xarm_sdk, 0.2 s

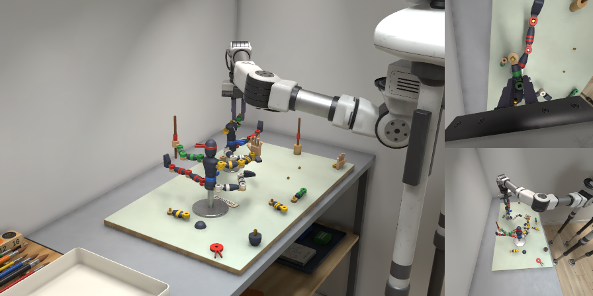R 839 -113 198, -1 2 -100, -85 -53 0, 18. Base. Camera -317 1373 866, 59 -71 -38, -77 -64 1
arm.set_servo_cartesian([839.1, -113.4, 198.2, -180.0, 1.0, -57.7])
arm.set_gripper_position(140)
base.move(0.0, 0.0, 0.0)

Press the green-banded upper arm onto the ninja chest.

arm.set_servo_cartesian([839.1, -113.3, 191.2, -180.0, 1.0, -57.7])
arm.set_gripper_position(1)
base.move(-0.1, 0.2, 0.0)
